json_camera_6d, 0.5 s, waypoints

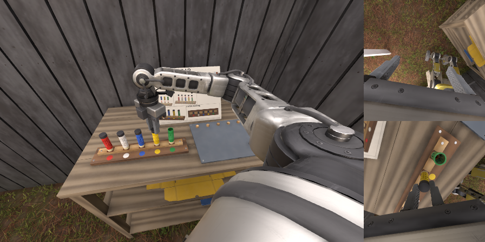R -112 31 484, -1 78 62, 78 39 -48, 24. L -446 155 -4, 0 78 62, 72 -43 54, 110. Base. Head -44 38. Camera 437, 0 -79 -62
{"right": {"position": [-0.112, 0.031, 0.484], "rotation": [0.625, -0.482, 0.614, 0.781, 0.395, -0.485], "gripper": 0.024}, "left": {"position": [-0.446, 0.155, -0.004], "rotation": [-0.693, -0.447, 0.565, 0.721, -0.430, 0.544], "gripper": 0.110}, "base": [0.000, 0.000, 0.000], "head": [-0.766, 0.669]}

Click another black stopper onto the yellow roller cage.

{"right": {"position": [-0.111, 0.031, 0.484], "rotation": [0.626, -0.481, 0.613, 0.780, 0.386, -0.493], "gripper": 0.038}, "left": {"position": [-0.447, 0.154, -0.003], "rotation": [-0.693, -0.445, 0.567, 0.721, -0.430, 0.544], "gripper": 0.110}, "base": [0.000, 0.000, 0.000], "head": [-0.764, 0.669]}
